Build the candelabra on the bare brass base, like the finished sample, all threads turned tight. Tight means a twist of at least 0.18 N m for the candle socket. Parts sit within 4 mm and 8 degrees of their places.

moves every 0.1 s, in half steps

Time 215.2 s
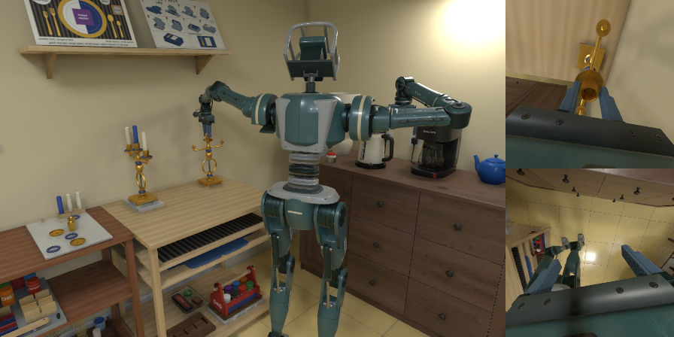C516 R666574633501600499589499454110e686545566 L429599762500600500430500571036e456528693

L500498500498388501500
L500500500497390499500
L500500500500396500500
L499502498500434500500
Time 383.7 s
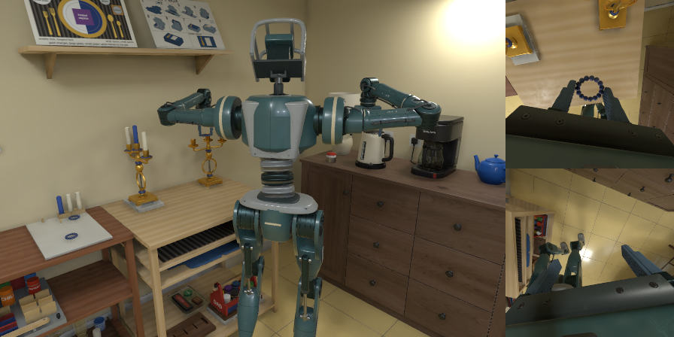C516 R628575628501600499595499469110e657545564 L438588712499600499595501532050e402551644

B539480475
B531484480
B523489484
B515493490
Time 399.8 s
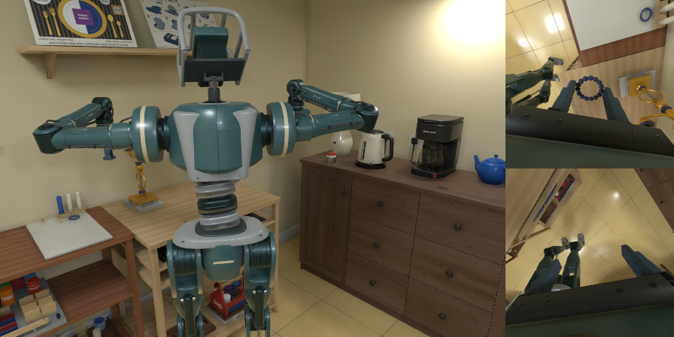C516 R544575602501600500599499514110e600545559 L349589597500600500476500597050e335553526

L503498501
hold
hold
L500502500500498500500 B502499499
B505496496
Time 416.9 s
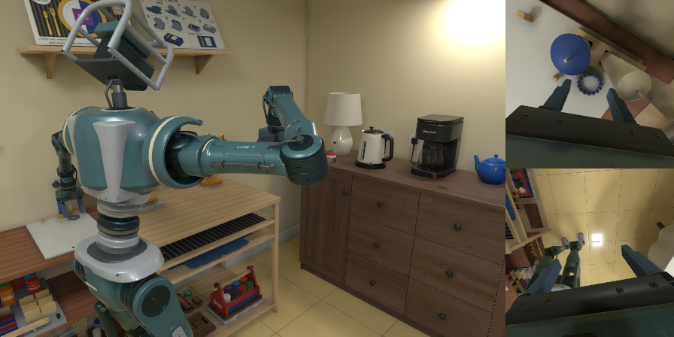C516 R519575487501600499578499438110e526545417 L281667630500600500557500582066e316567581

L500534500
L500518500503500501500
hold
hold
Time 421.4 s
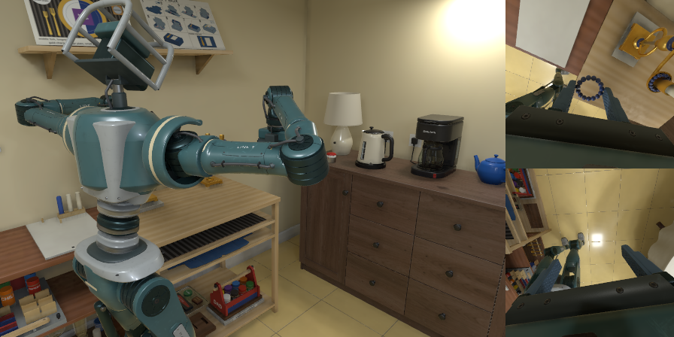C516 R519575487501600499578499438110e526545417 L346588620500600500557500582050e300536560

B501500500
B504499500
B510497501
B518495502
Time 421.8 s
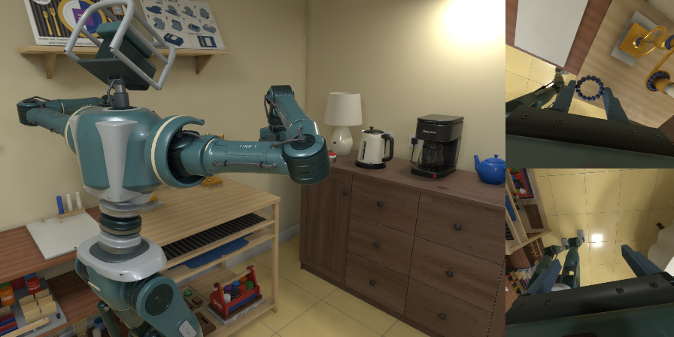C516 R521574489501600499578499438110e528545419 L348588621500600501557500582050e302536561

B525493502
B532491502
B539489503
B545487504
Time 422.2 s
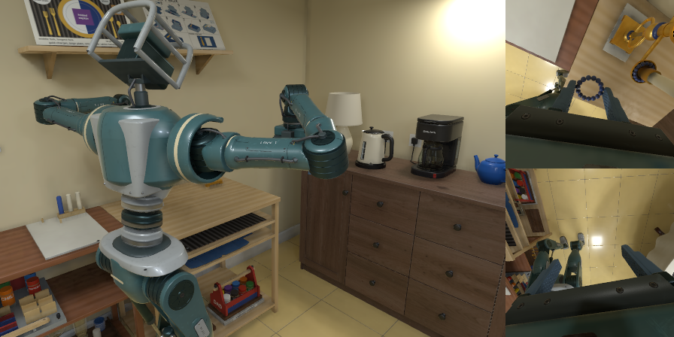C516 R533574499501600499579499438110e539545427 L359588630500600501556500583050e312536569

B550486504
B555485504
B560484505
B564482506
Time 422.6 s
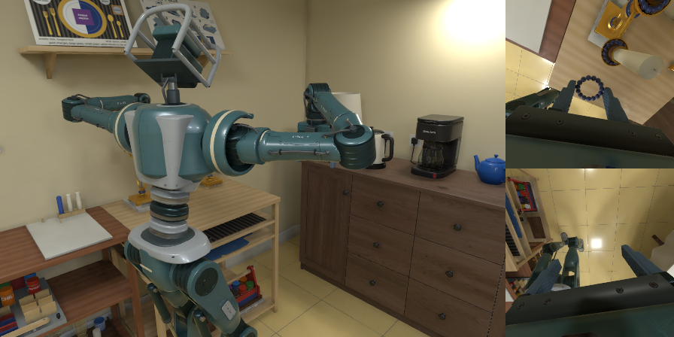C516 R553574516501600499580499440110e559545443 L377588644500600501555500583050e330536582

B566481506
B568481505
B570481505
B571481506
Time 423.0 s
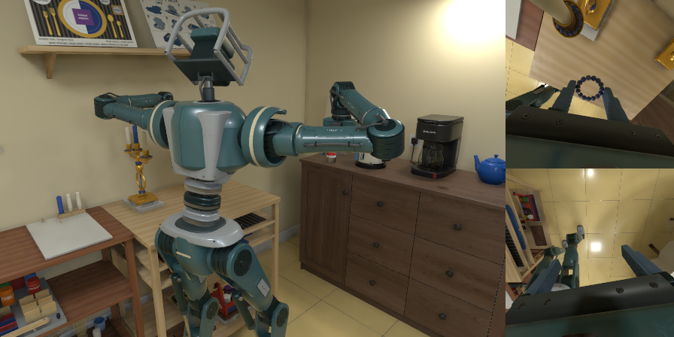C516 R574574533501600499580499441110e584544464 L396588659500600501554500584050e353536598

B571481506
B569481506
B567481505
B565482505
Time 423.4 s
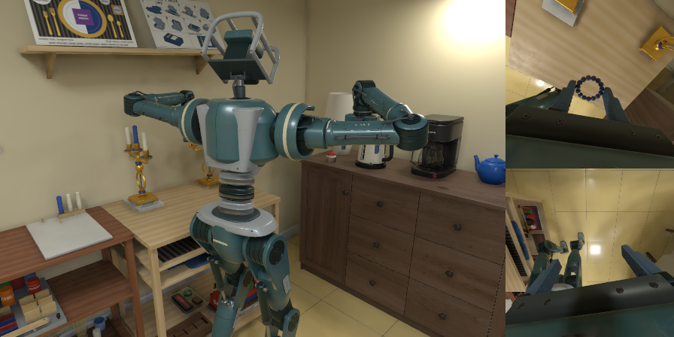C516 R600575557501600499582499442110e609544485 L420588680500600500552500585050e375536616

B562483505
B558484505
B553485505
B547486504
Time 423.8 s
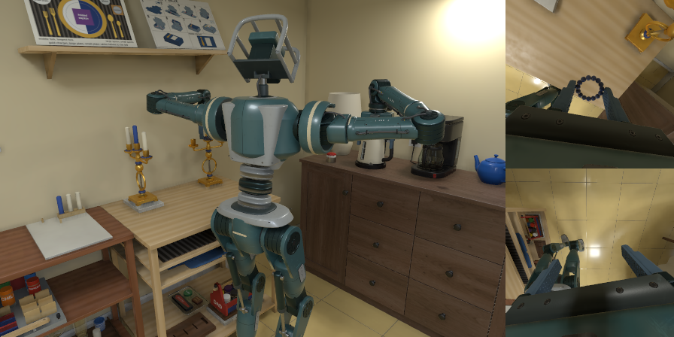C516 R618575573501600499582499443110e629544504 L436588693500600500551500586050e394536631

B541488503
B535490503
B529492502
B522494502
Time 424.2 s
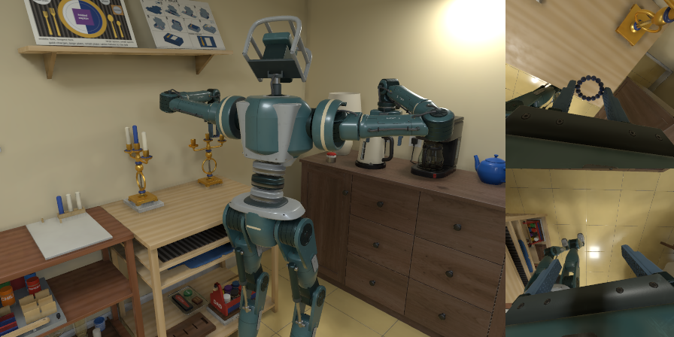C516 R630575584501600499583499444110e642544515 L447588703500600500551500586050e406536640

B515496501
hold
hold
hold
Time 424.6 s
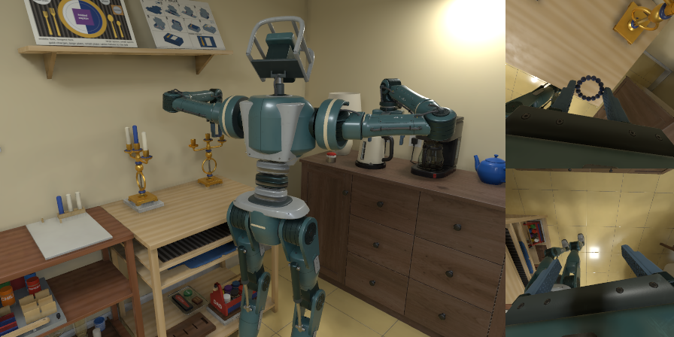C516 R633574587501600499583499444110e645544518 L450588705500600500550500586050e409536642

hold
hold
hold
hold
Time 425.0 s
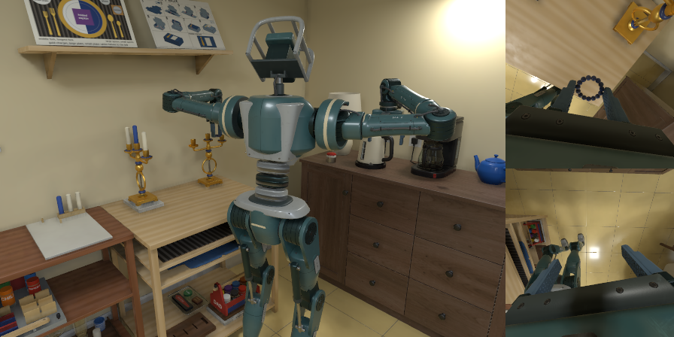C516 R633575587501600499583499444110e645545518 L450588705500600500550500586050e409536642

L485500515
L470500534
L450500555
L435500570
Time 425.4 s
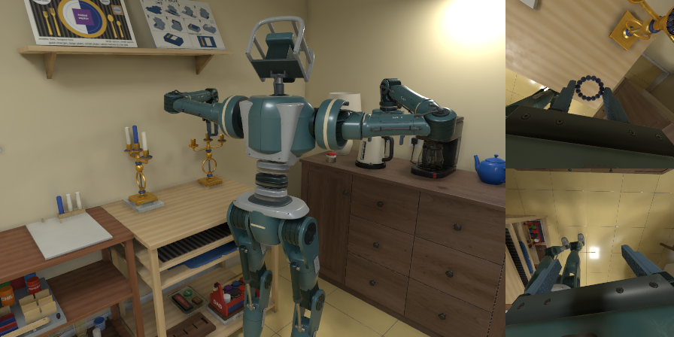C516 R633575587501600499583499444110e645545518 L444588712500600500550500586050e410537645

L426500579
L425500585
L423500585504498503500
L423502585
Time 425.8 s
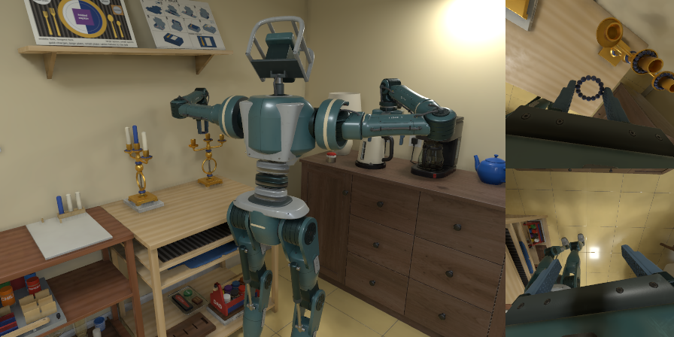C516 R633575587501600499583499444110e645545518 L428588729500600500550500587050e414545656

L426504579
L433510571
L445526554
L458542536
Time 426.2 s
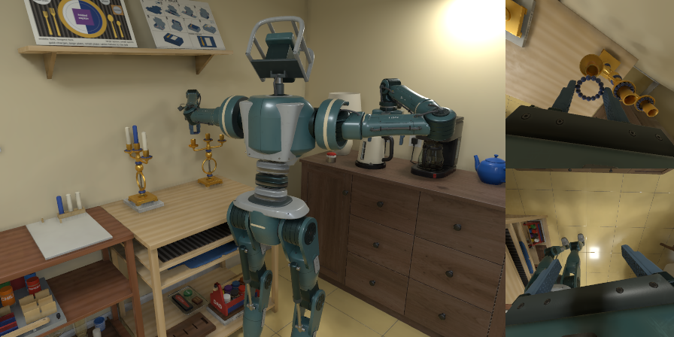C516 R633575587501600499583499444110e645545518 L413592744500600501550499587050e427554671

L470544520
L483538511
L493522504
L498508501
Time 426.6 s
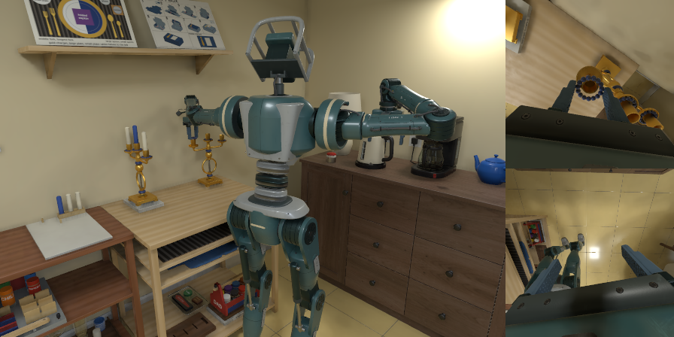C516 R633575587501600499583499444110e645545518 L410599746499600501550499587050e431556674

L500500500500500500500
hold
hold
L501506502
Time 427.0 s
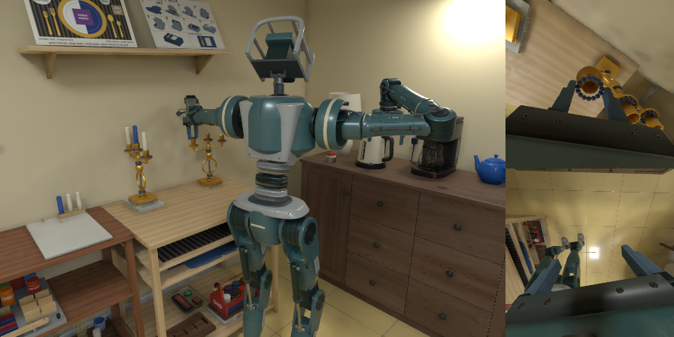C516 R633575587501600499583499444110e645545518 L410599746499600501550500587050e431556674

L501516502
L501532502498500501500
L500542500
L500540500
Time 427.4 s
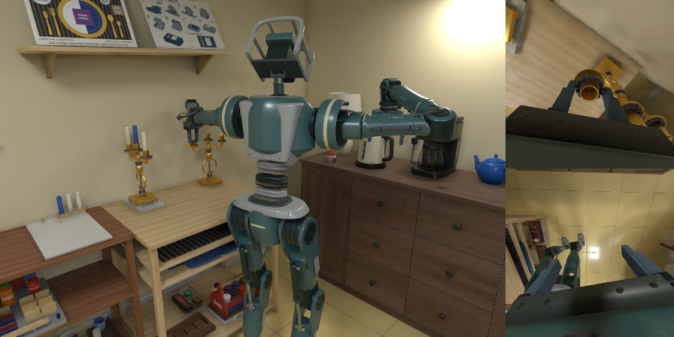C516 R633575587501600499583499444110e645545518 L410606746499600500550501587050e431558674

L500528500
L500514500
hold
hold
hold
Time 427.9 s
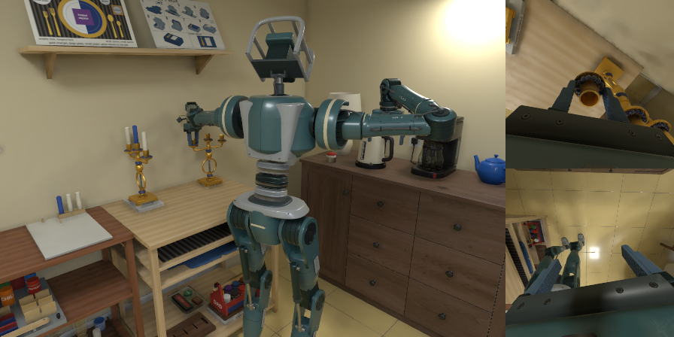C516 R633575587501600499583499444110e645544518 L410609746499600501550500587050e431559674

L500502500500500500513
hold
hold
hold
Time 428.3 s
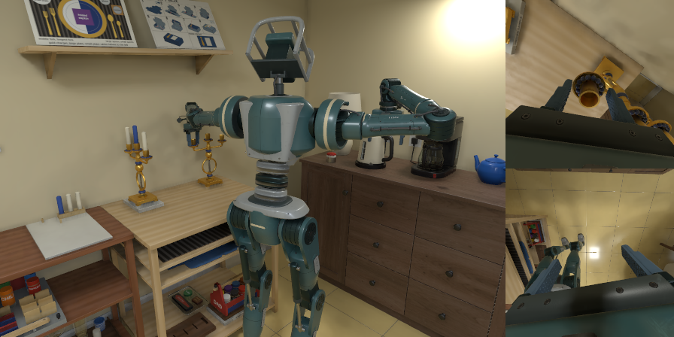C516 R633575587501600499583499444110e645545518 L410609746499600501550500587063e431559673

L500490500
L500470500
L500446500
L501426497
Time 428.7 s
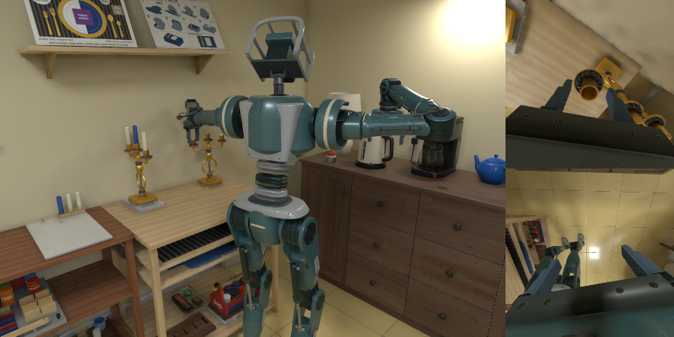C516 R633574587501600499583499444110e645545518 L410603746499600501550500587063e431557674

L509422491
L522432477
L535452459
L548474441500500500500
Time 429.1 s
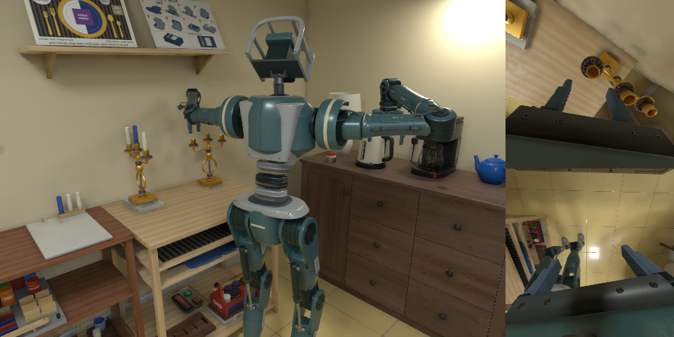C516 R633575587501600499583499444110e645545518 L414589742498600501550500587063e425554669

L562490429
L572498422e440434421
L575502418e458440432
L575502418
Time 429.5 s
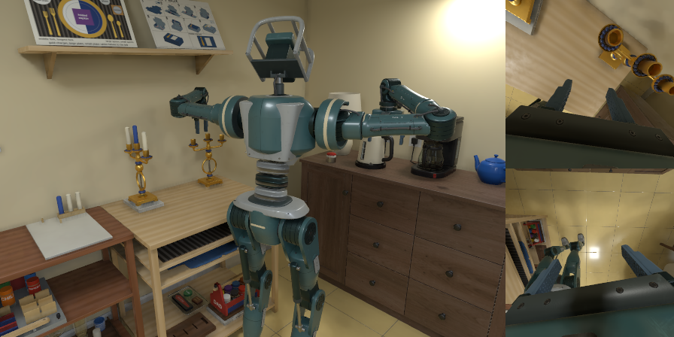C516 R633574587501600499583499444110e645544518 L426587728497600501550500587063e413542653

L575502418
L575502418
L573502419
L568502424
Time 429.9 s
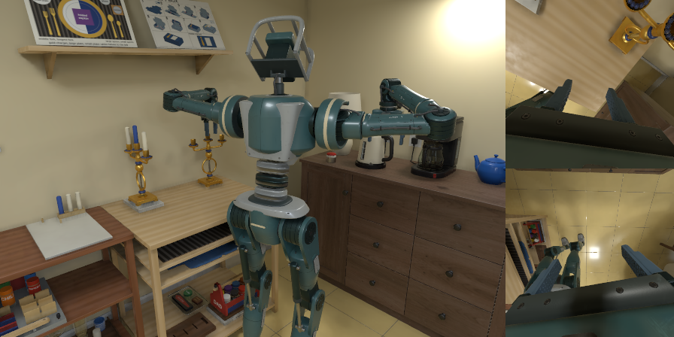C516 R633575587501600499583499444110e645544518 L443588709498600501550500587063e409535642

L561500435
L545500452
L527500470
L513502486
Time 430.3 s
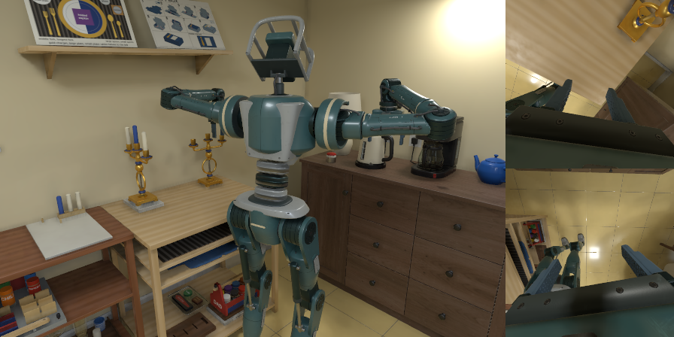C516 R633575587501600499583499444110e645544518 L453588699498600501550500587063e408532638

hold
hold
hold
B498501501
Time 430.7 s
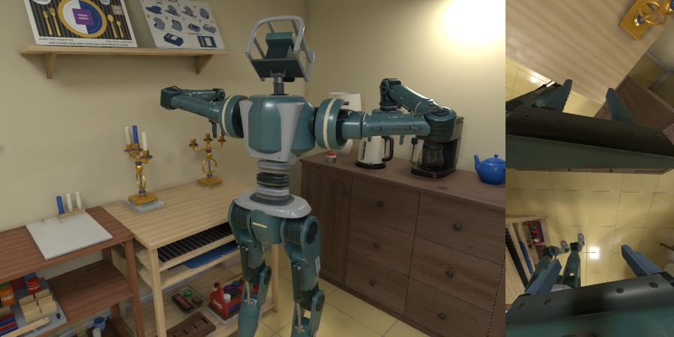C516 R633575587501600499583499444110e645544518 L454588698498600501550500587063e408532638

B493503504
B485507510
B476511516
B466515522
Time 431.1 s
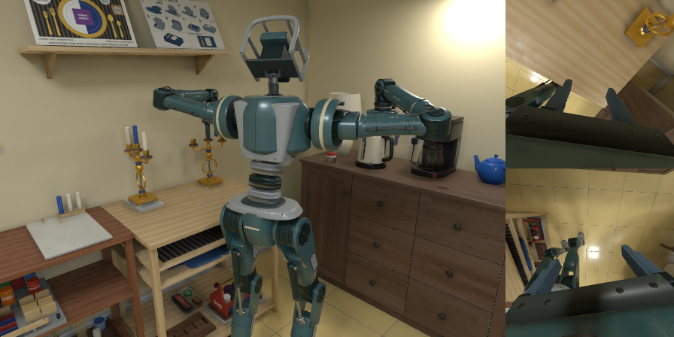C516 R625575587500600499585499447110e641544518 L443588691498600501547500588063e401532632

B458519527
B451522531
B446524535
B441525538
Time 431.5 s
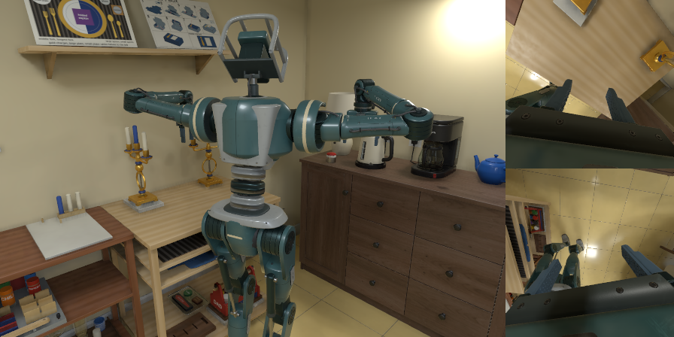C516 R604575584501600499589499455110e627544517 L412588671498600501538500593063e378532609

B438527540
B436528541
B436528542
B437527541
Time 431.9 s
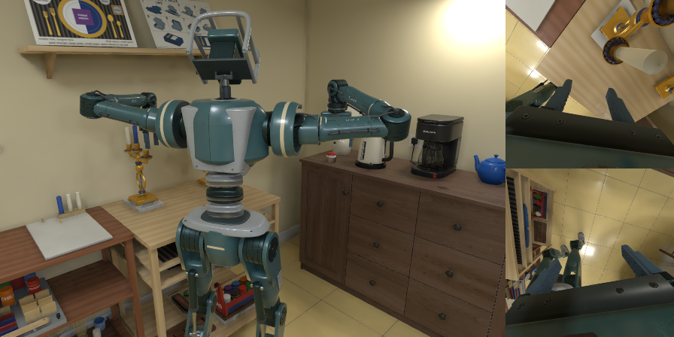C516 R577574577501600499594499467110e609544514 L376588640498600501526500596063e350532575

B440526540
B443524537
B448522534
B454520530
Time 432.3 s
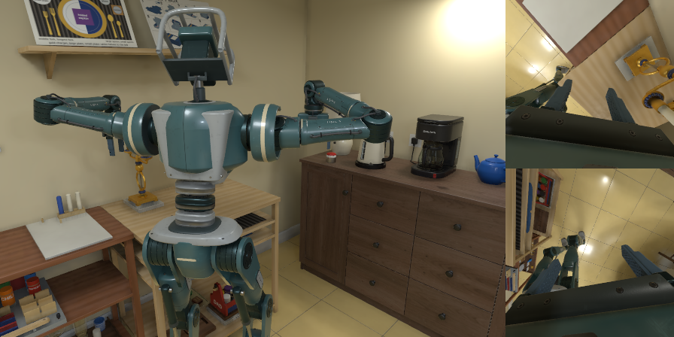C516 R557574569501600500597499476110e593544509 L351588613498600501517500599063e329532541

B462517525
B470514520
B479510514
B488506508
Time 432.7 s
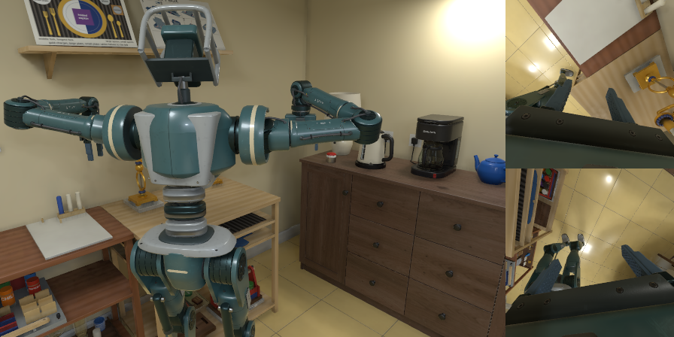C516 R544574563501600500598499482110e584544506 L335588593498600501510499599063e318532521

hold
hold
hold
hold
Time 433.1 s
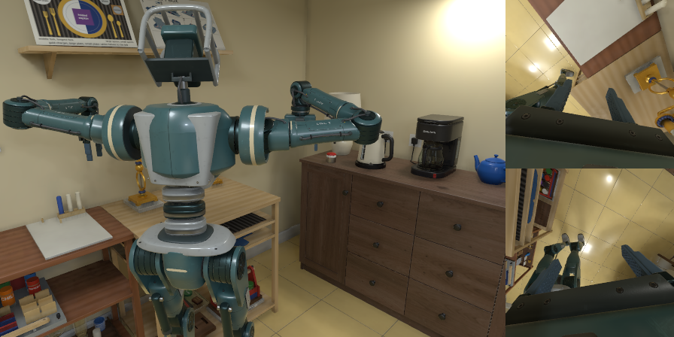C516 R544575564501600500598499482110e583544505 L335588593498600500510500599063e318532520

hold
L486512512503502505466
L470524529504506512500
L451540548505510518500
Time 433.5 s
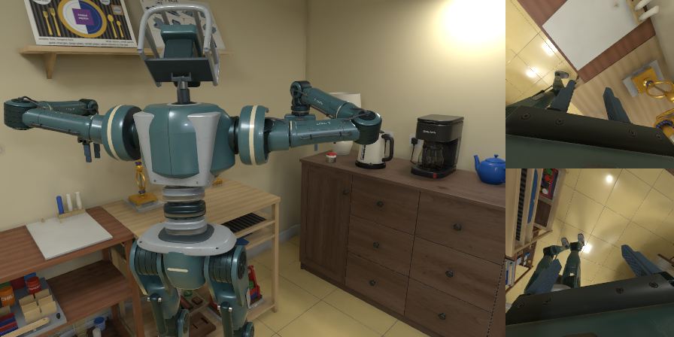C516 R544575563501600500598499482110e583544505 L332590595494600502512499599053e317533522

L438552562508512523500
L430560568509514527500
L426560570509516527500
L425560573509516529500
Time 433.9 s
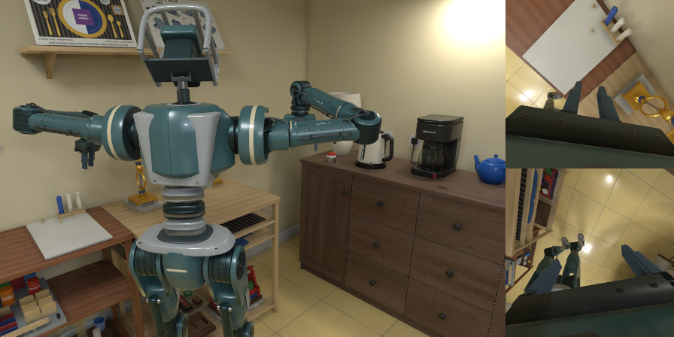C516 R544575563501600500598499482110e583544505 L316603611475596509524497597029e316538531

L425560573509514529500
L425560573510514528500
L425558573510516528500
L426558575510516528500
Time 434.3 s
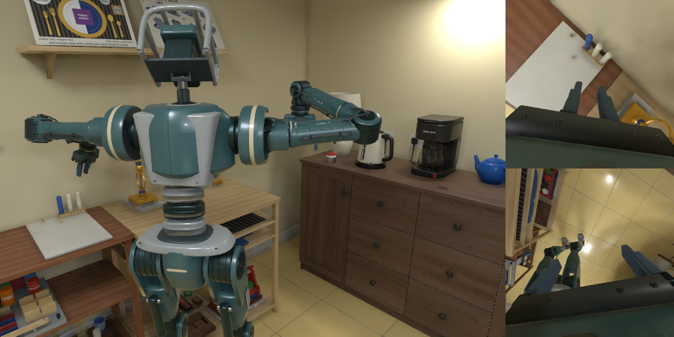C516 R544574563501600500598499482110e583544505 L300616626458589519535497594029e317548542

L426558575510514528500
L426558575511514530500
L428556574510516528500
L436560567509514527500
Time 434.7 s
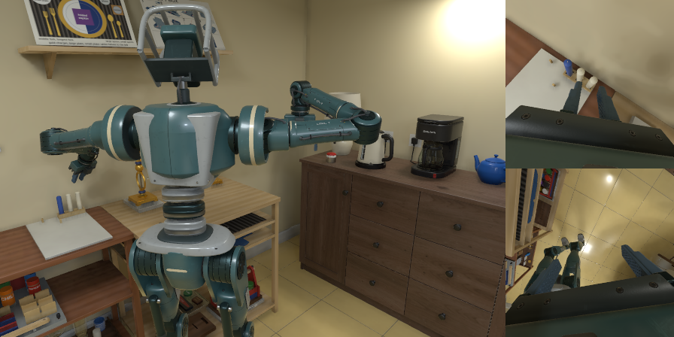C516 R544574563501600500598499482110e583544505 L285628641444577529545499589029e321562553

L444560556508512523500
L465554536506508515500
L482542518504504507500
L495524507502502504500
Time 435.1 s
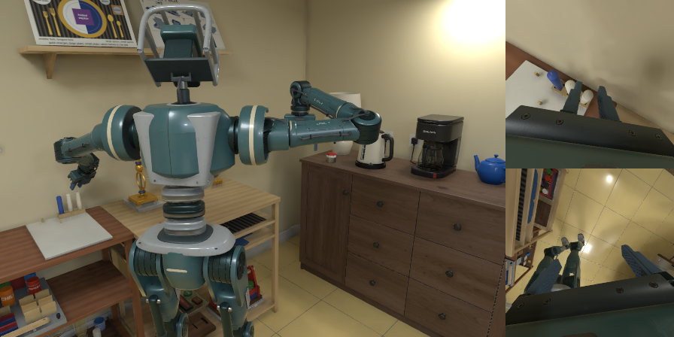C516 R544575564501600500598499482110e583544505 L278638648439571534549501587029e327572561

hold
L500500500
hold
L500502500
L501516502
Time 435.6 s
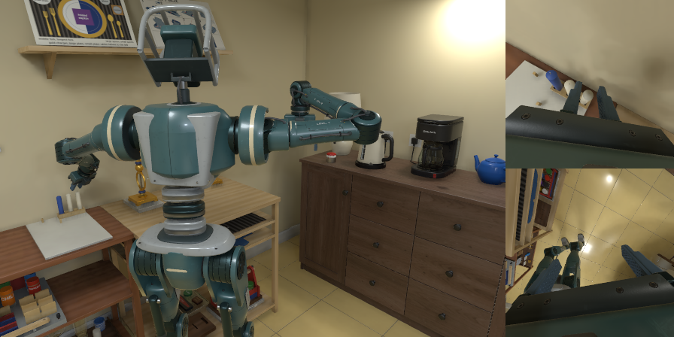C516 R544575563501600500598499482110e583544505 L278640648438571534550501587029e328573561

L501532502
L501544502
L500548500
L502542499
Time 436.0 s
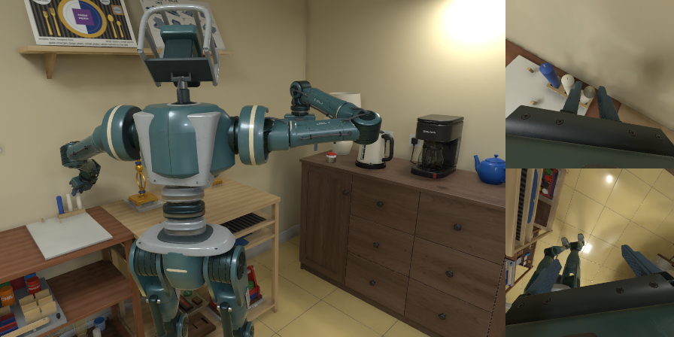C516 R544575563501600500598499482110e583544505 L278648648438571534550501587029e331578564

L502530499
L500514500
L500504500
hold
L500500500
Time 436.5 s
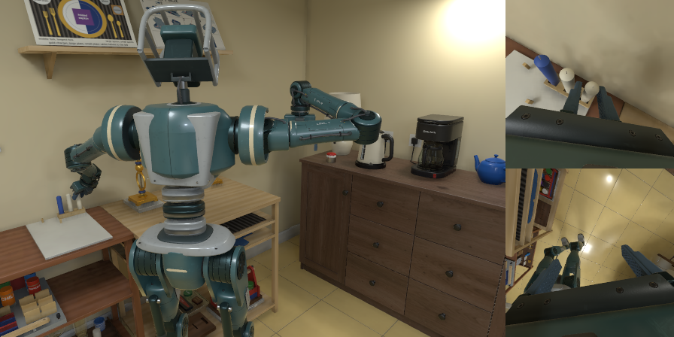C516 R544575563501600500598499482110e583544505 L278652648438571535550501587029e333580565

L500500500500500500484
hold
hold
hold
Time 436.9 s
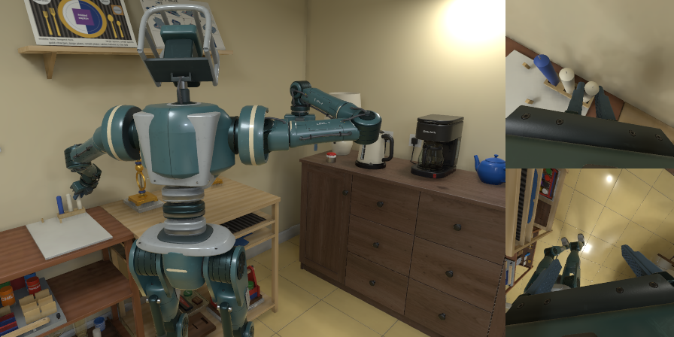C516 R544575563501600500598499482110e583544505 L279652648438571535550501587020e333580565

L500496500
L500482500
L500464500500500500490
L500450500e476464485
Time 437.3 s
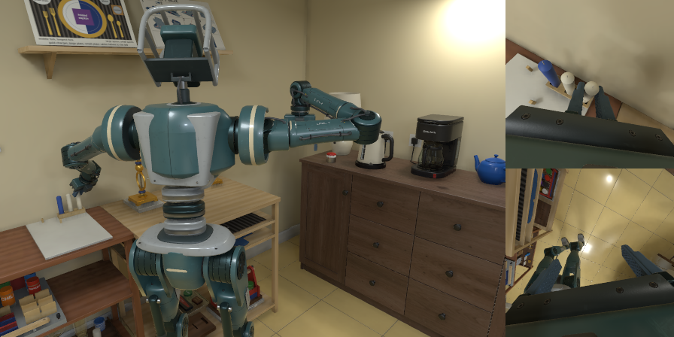C516 R544575563501600500598499482110e583544505 L279648648438571534550501587020e331578564

L500438500
L500420500
L500404500
L506394499
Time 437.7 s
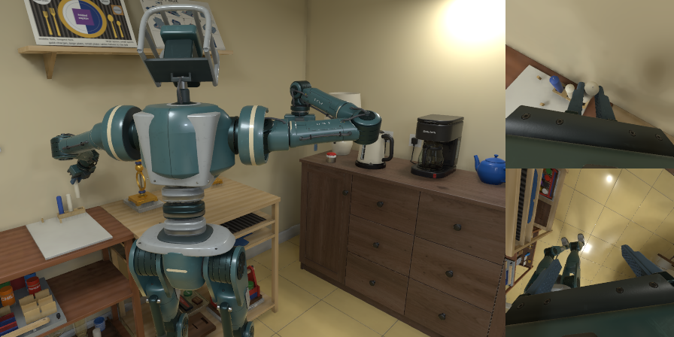C516 R544575563501600500598499482110e583544505 L279629648438571534550501587020e326568560

L518394500500504500500
L539400498500506500500
L559412496500510500500
L579428495500512500500
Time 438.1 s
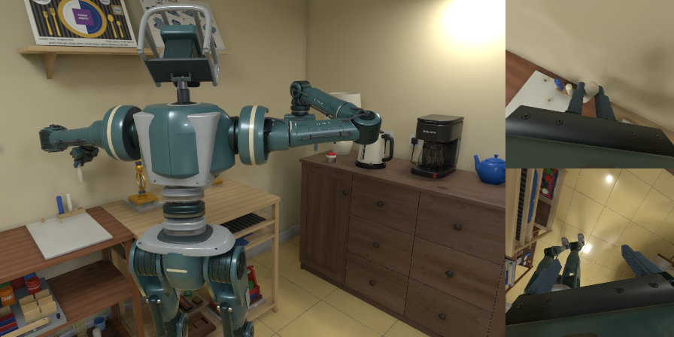C516 R544575563501600500598499482110e583544505 L288609647440571538555501584020e321559553

L592440495500514500500
L599448496500516500500
L599450496500516500500
L599450496499516498500
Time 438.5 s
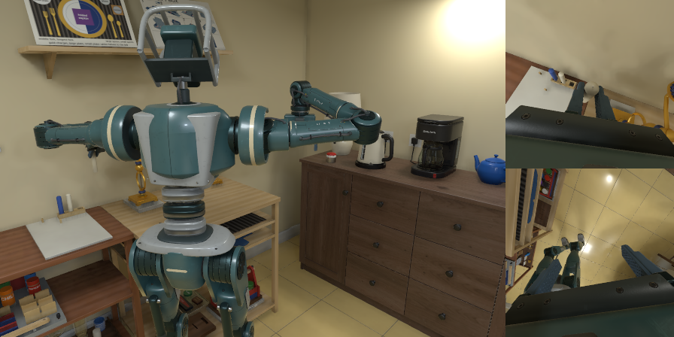C516 R544575563501600500598499482110e583544505 L307599646444571544563501578020e319555550

L599450496501516497500
L602450496502516499500
L602452496500516500500
L601450495500516500500
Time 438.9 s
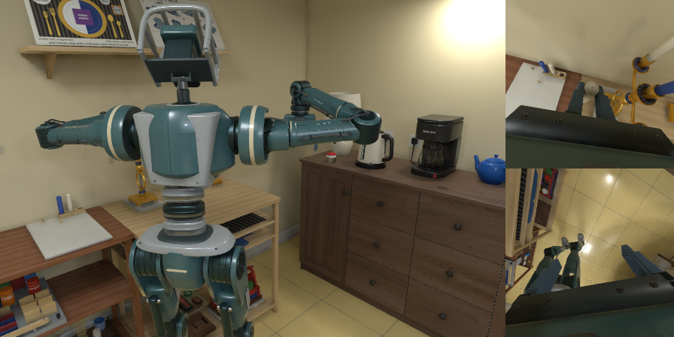C516 R544575563501600500598499482110e583544505 L330587645451571551572501569020e320556552

L601450495500516500500
L601450495500518500500e520508543
L599450496500516500500
L595452496500516500500
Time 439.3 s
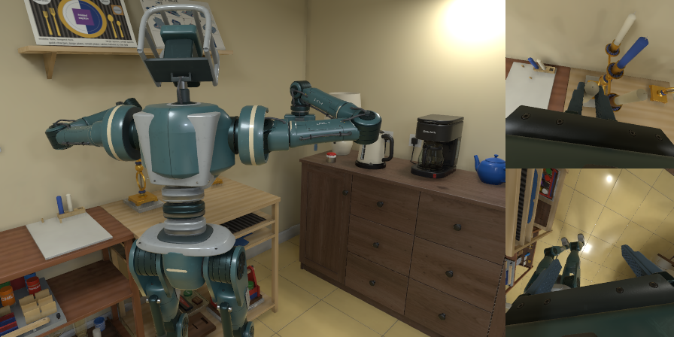C516 R544574563501600500598499482110e583544505 L352576644457571556580501560020e324558560

L588456495499514498500
L568466496499510498500
L546476497500508500500
L522488500
